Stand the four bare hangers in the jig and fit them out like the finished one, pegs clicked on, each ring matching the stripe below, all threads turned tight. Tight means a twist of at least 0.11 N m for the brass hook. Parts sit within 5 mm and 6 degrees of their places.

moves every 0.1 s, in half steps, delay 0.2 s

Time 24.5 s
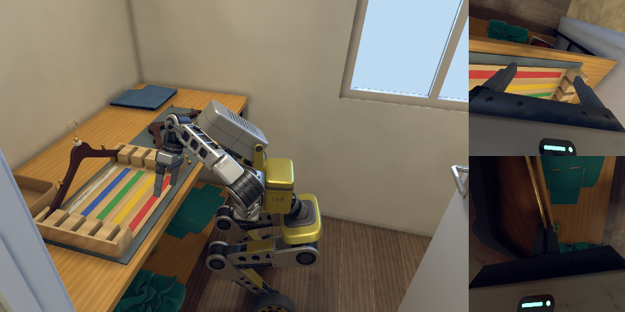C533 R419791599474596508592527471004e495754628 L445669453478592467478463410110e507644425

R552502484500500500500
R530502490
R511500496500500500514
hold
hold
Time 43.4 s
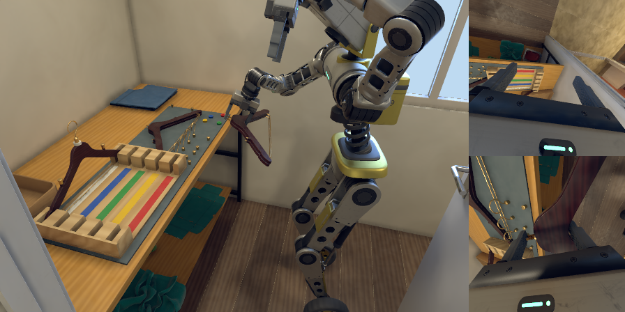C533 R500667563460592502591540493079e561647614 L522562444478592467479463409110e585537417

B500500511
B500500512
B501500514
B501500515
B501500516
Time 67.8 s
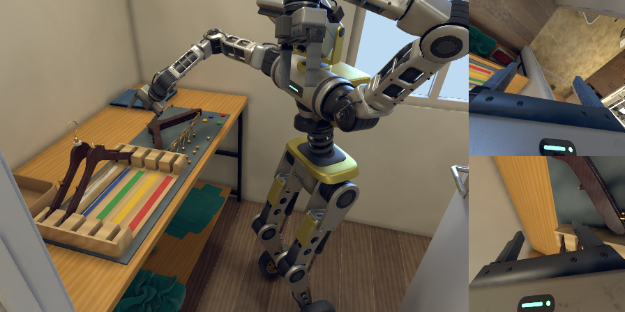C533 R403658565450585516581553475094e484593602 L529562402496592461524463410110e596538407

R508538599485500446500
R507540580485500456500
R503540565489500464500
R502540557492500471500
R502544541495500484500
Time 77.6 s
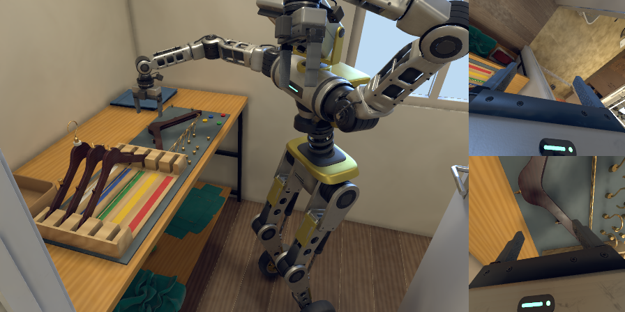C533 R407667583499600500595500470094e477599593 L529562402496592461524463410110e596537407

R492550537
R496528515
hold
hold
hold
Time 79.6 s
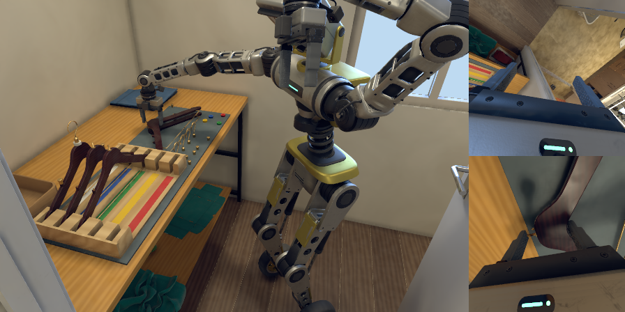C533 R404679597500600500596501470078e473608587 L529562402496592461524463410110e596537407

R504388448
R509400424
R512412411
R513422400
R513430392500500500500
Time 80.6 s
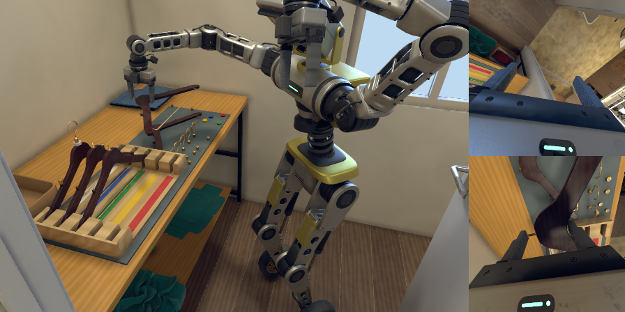C533 R408636550480598507593521471078e476585590 L529562402496592461524463410110e596538407

R503456387517498560500
R504460388517498560500e476472442
R503462387517500560500e472468421
R504464385519500562500e469474399
R508468383519500562500e470484380
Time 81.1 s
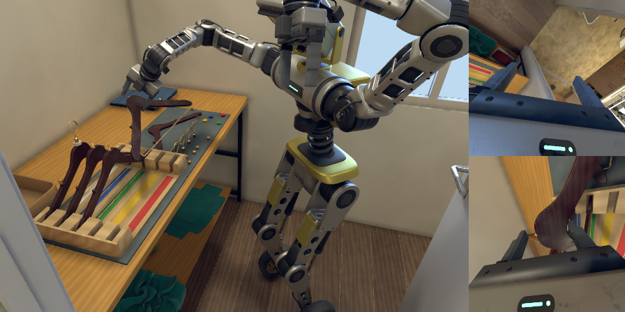C533 R408625522435573521570568478078e471578577 L529562402496592461524463410110e596537407

R508474383519500562500e477498365
R508482383519500562500e488510353
R510496380518498559500e500526347
R513508380515498554500e513544350
R515536394511498538500e520564370
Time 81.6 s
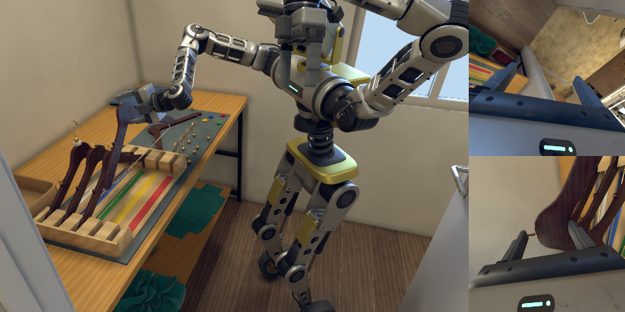C533 R410620487406516530516599495078e466579540 L529562402496592461524463410110e596538407

R512560414508498523500e525574394
R507566448504500511500
R504558478
R501536496
hold
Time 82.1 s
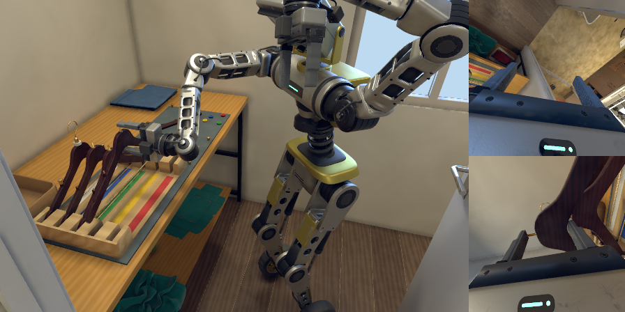C533 R413634471405499530499600500078e471596515 L529562402496592461524463410110e596537407

hold
hold
R501508506494500501500
R503518510492498501500
R504528515490498503500
R504536515490500503500
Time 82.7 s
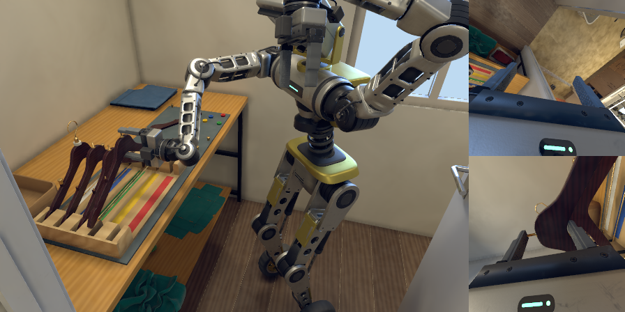C533 R413636471405500530500600498078e470598516 L529562402496592461524463410110e596537407

R504540515493500502500
R503536512
R502530501504500498500
R497526490510502497500
R496524485512502497500
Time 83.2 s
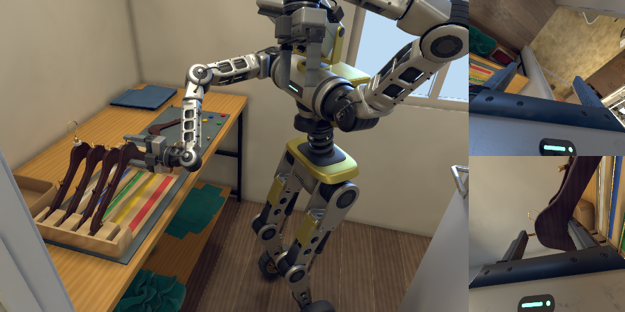C533 R414646474404500529498600492078e470604517 L529562402496592461524463410110e596537407

R497518488511500496500
R498510493
hold
hold
R502500501500500500516
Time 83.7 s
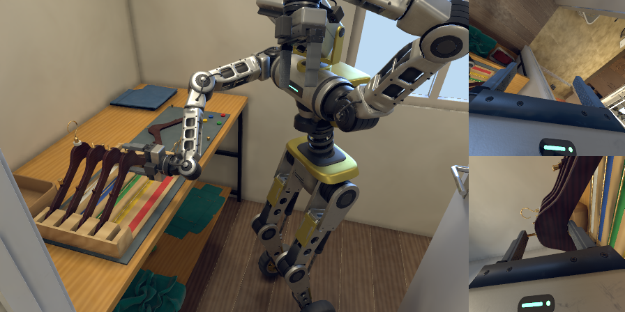C533 R413650472404500529500600499078e472607514 L529562402496592461524463410110e596537407

hold
hold
hold
R503500500
R522496497e502490494
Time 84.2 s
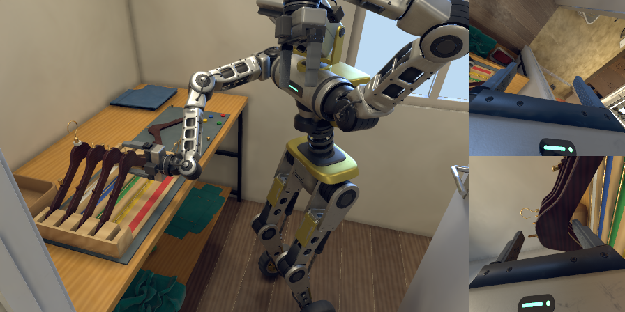C533 R413650472404500529500600499094e472607514 L529562402496592461524463410110e596537407

R542492501501502498500e501482496
R542484537498502489497
R530476580492500474500
R507478610487502458500
R493486620484502445500e463432655
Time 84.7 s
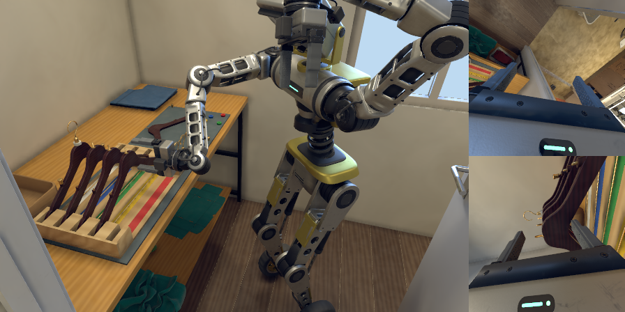C533 R422646482405514529514599496091e468599522 L529562402496592461524463410110e596537407

R485494624483502442500e482440670
R482498624483500442500e504454671
R480504623484500445500
R479506622483502450503
R477512623484502451500
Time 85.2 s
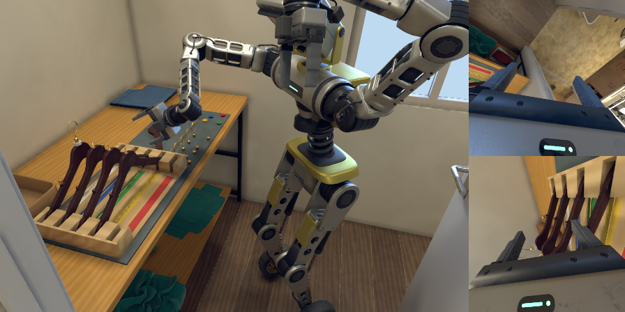C533 R418645512423560524557580483091e465586566 L529562402496592461524463410110e596538407

R477516623484500451500
R479522622486500452500e551508591
R480526620486500452500
R481530618486500452500
R484536618486500452500
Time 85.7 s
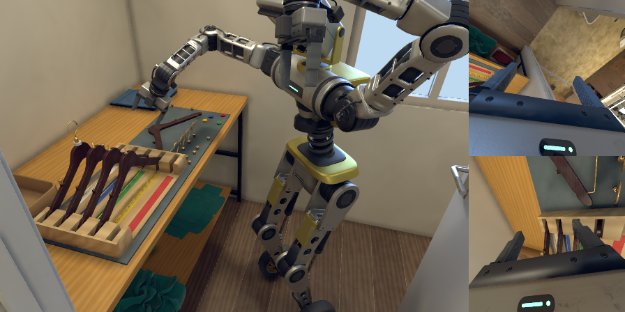C533 R412650546459590513586543473094e479588595 L529562402496592461524463410110e596538407

R485542616488500453500
R485546614488500459500
R483554610492498471500
R482562607495498484500
R483572600499500492500e481532476
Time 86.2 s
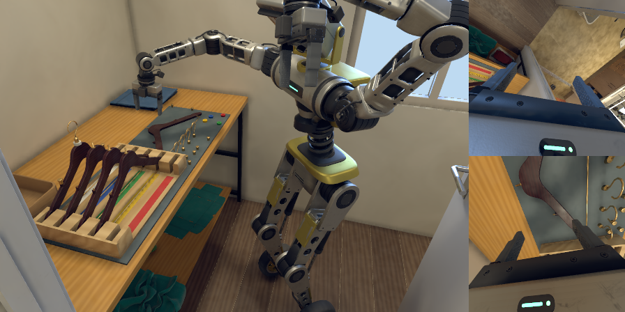C533 R408662577496600501595504470094e479595596 L529562402496592461524463410110e596538407

R484578588
R487570560
R494558535
R496534515
hold
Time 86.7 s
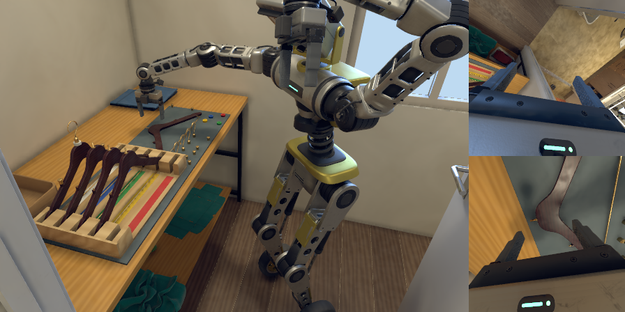C533 R405682597501600500595499470094e474605588 L529562402496592461524463410110e596537407

hold
hold
R498528499500498500500
R496554495
R496558495500498500500
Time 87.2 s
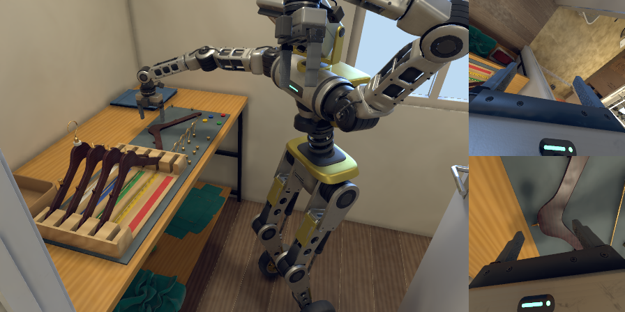C533 R405684597500600500596500471094e473608586 L529562402496592461524463410110e596537407

R497546498
R500526500
R500510500500500500460
R499502502500500500460
R501500498500500500460
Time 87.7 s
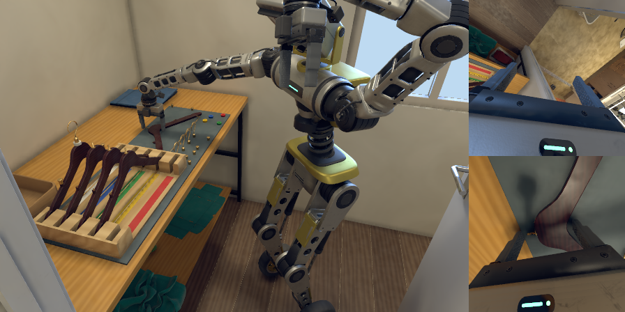C533 R404694596500600500596500471086e470617577 L529562402496592461524463410110e596537407

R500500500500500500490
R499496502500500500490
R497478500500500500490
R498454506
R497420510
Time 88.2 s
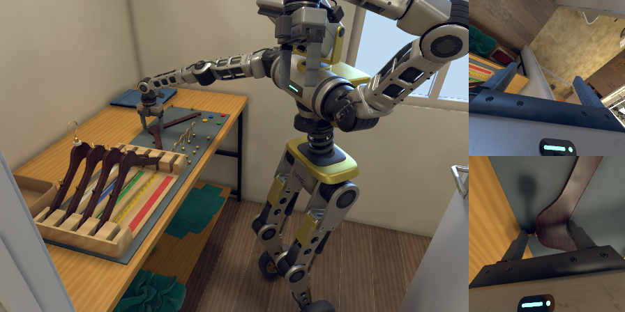C533 R404691596500600500596500472078e470616578 L529562402496592461524463410110e596537407

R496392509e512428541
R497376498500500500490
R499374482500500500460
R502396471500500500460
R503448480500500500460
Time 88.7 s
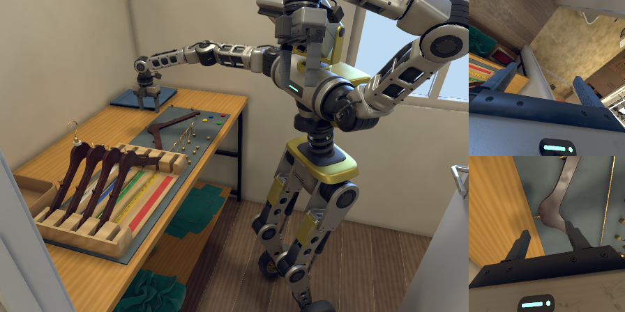C533 R403664596500600500596501472068e474598590 L529562402496592461524463410110e596537407

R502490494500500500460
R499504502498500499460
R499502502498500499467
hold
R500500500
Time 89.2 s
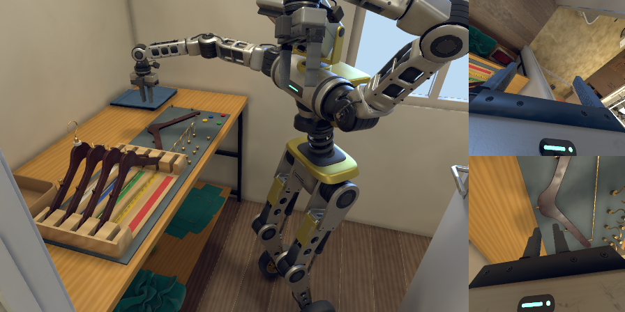C533 R403657594500600500596500472000e475595591 L529562402496592461524463410110e596537407

R500506500 L500506500
R500520500e500518500 L500520500e500518500
R500536500e500536500 L500536500e500536500
R500546500e500546500 L500546500e500544500
R500548500e500544500 L500546500e501544498
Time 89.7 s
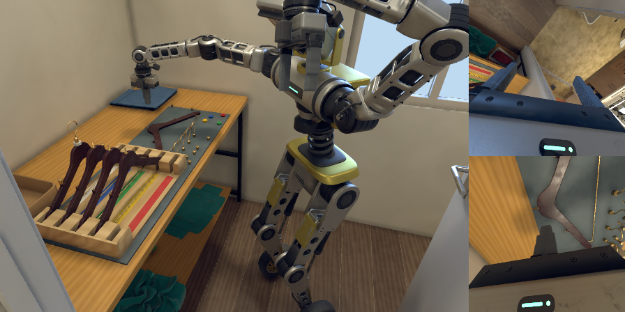C533 R403662594500600500596500472000e475599591 L529567402496592461524463410110e597541407

R500542500e500542500 L500542500e500542500
R500530500e500536500 L500530500e498538503
Re500520500 L500514500e498522503
R500502500
hold
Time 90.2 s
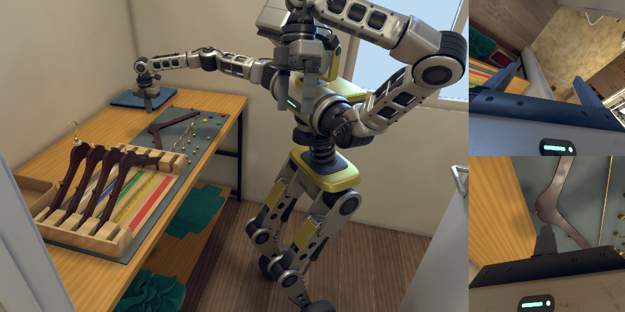C533 R403671594500600500596500472000e475609591 L529576402496592461524463410110e596551407

hold
hold
R500522507500500500540
R499544514500500500540
R498554519500500500540
R498550519500500500540
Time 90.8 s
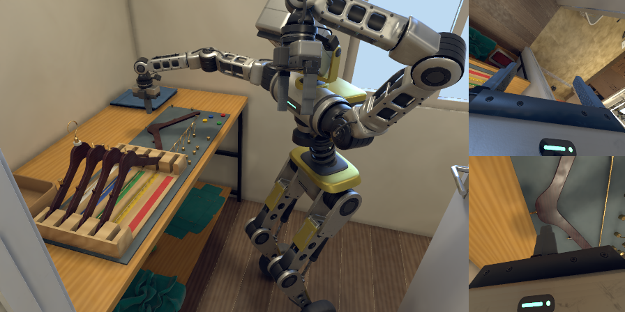C533 R403674595500600500596500472024e475611590 L529576402496592461524463410110e596551407

R500530510500500500540
R500510503500500500516
hold
hold
hold
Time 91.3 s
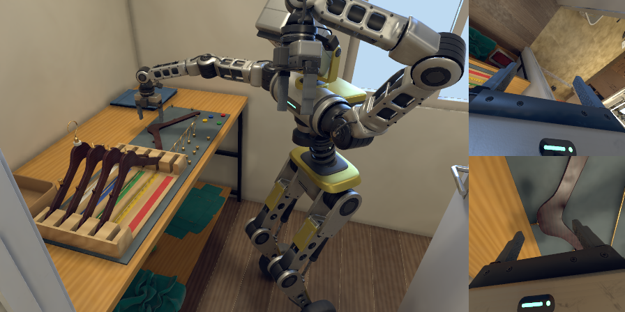C533 R403683597500600500596500472094e474615589 L529576402496592461524463410110e596551407

hold
R499526502502498501500
R497550500
R498556499500498500500
R500546500
R500526500
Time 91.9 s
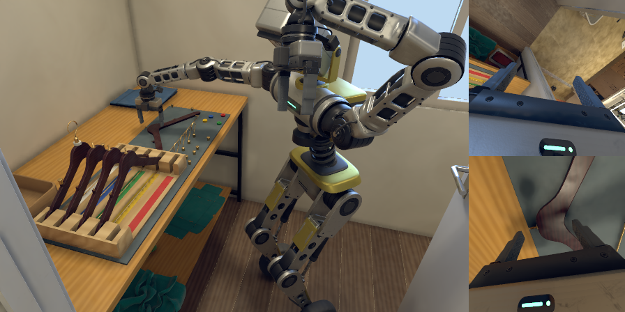C533 R403691598500600500596500473094e472619586 L529576402496592461524463410110e596551407

R500508500500500500460
R498500499500500500460
R500500500500500500460
R500500500500500500490
R499496502500500500490
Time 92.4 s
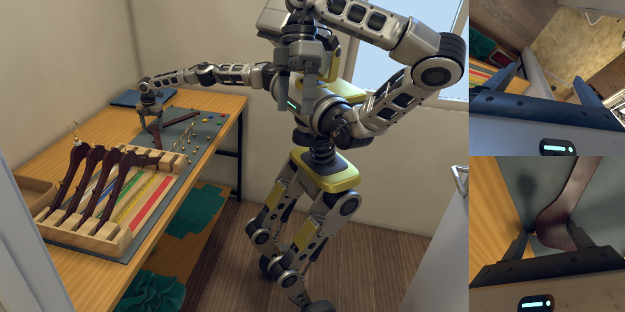C533 R403694597500600500596500473078e472622584 L529576402496592461524463410110e596551407

R498480503500500500490
R496456505
R497424508
R496398505
R502386484e512436521
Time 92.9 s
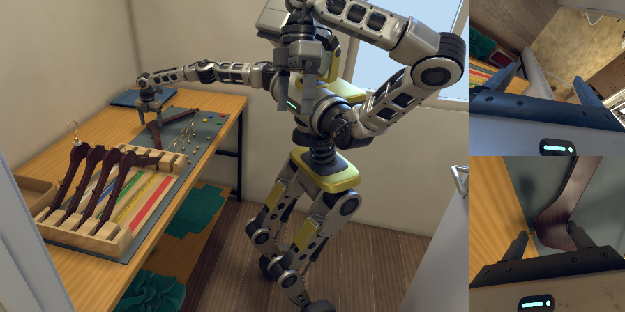C533 R402685599500600500596500473078e472617586 L529576402496592461524463410110e596551407

R508386459e516434525
R517396435
R523410417 L500500500
R523420402498502499500
R525430396
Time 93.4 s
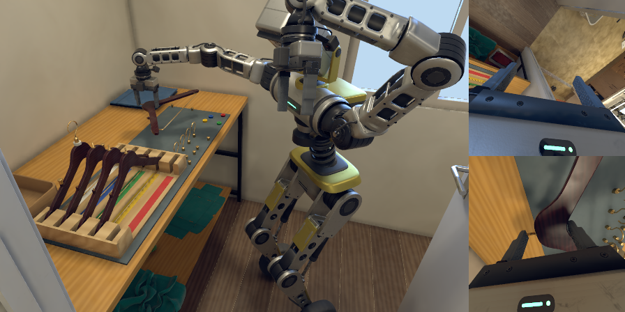C533 R405656586499600500596501473078e477602592 L529576402496592461524463410110e596551407

R526436392e496468485
R527442388e491466476
R528448386501502498500e487472468
R529454384500502500500e486470462
R529458384499500502500
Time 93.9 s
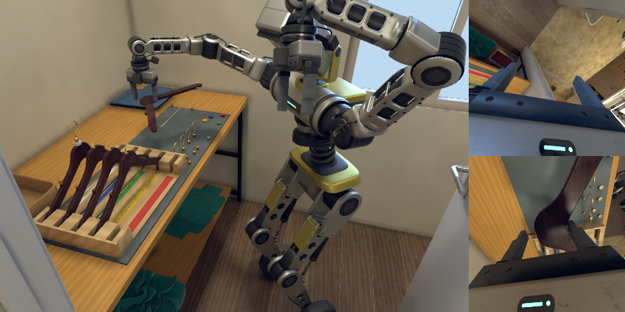C533 R412639556500600501596501471078e476594588 L529576402496592461524463410110e596551407

R528460383500500507500
R521464388506500525500
R517468395514500545500
R511472406516500555500e502460467
R508474413517500560500
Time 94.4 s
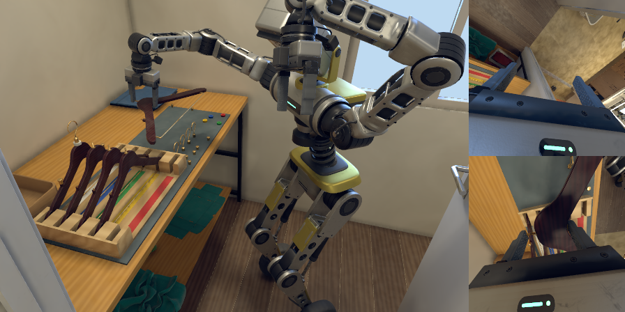C533 R418628523475596508592526472078e473586578 L529576402496592461524463410110e596551407

R508476416517500560500
R509478414517500560500
R509480414517500560500
R512480414519500562500
R514484415519500562500e505480381
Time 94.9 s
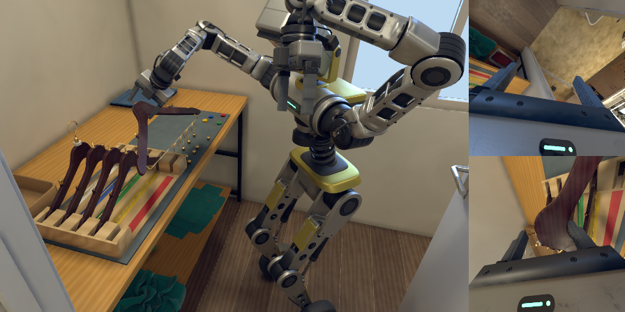C533 R420623502431569521566573479078e472577561 L529576402496592461524463410110e596551407

R514488415519500562500e512492371
R516496412520500560500e515514364
R519506409517500558500e521534363
R520532410512498547500
R520556420509498532500
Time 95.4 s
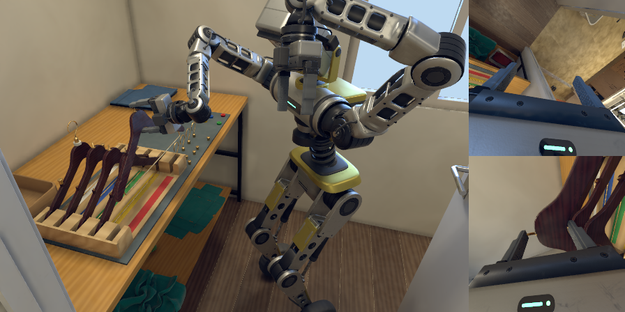C533 R424621478406516530515599495078e475578525 L529576402496592461524463410110e596551407

R514562448506500515500
R507554478502500504500
R502532494
R500512500
hold
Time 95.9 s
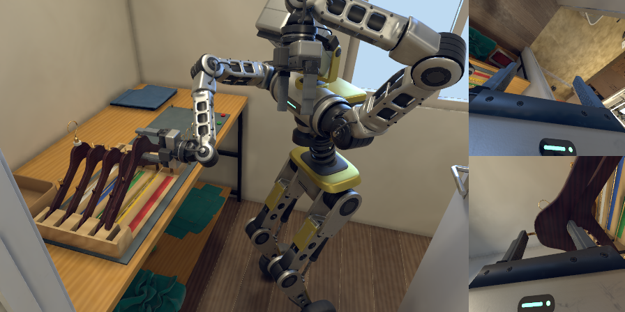C533 R427634466405500530500600500078e478593509 L529576402496592461524463410110e596551407

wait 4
R502498501
hold
hold
hold
R500510500499500502500
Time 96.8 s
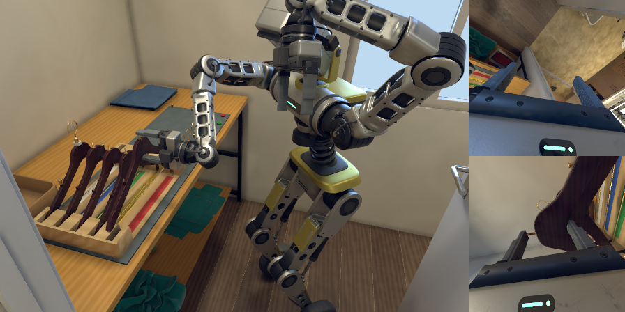C533 R427634466405500530500600500078e478592509 L529576402496592461524463410110e596551407

R500522503496500502500
R503532510493500502500
R504536515492500504500e496514502
R505538516493500502500
R504536511
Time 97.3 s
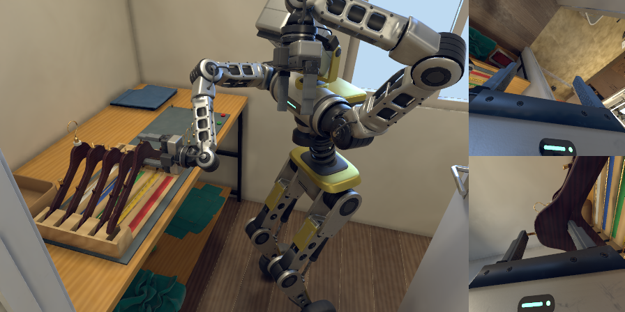C533 R428641468404500530498600495078e477596509 L529576402496592461524463410110e596551407

R500532500504500498500
R497526490510500497500
R497522488512500497500
R497518488510500497500
R498510493507500498500
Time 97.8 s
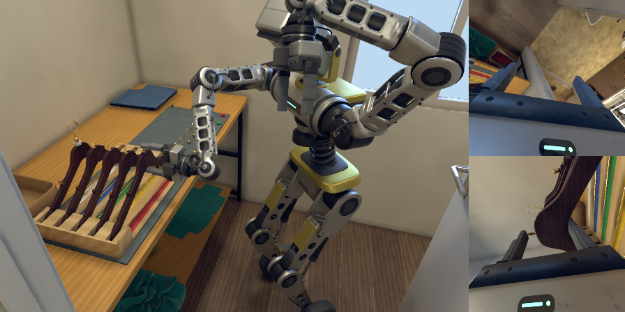C533 R428649467404500529499600499078e477602506 L529576402496592461524463410110e596551407

hold
hold
R499500502500500500516
hold
hold
hold
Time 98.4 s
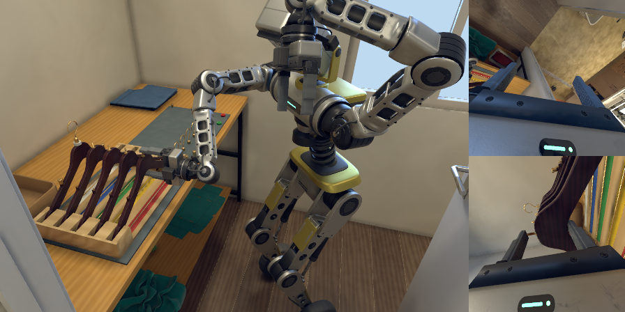C533 R427650467404500529500600501094e478603505 L529576402496592461524463410110e596551407

R504500501
R522498507500500497500
R541498518496500492500
R548500546489502472497
R549504574483502452500e461444586
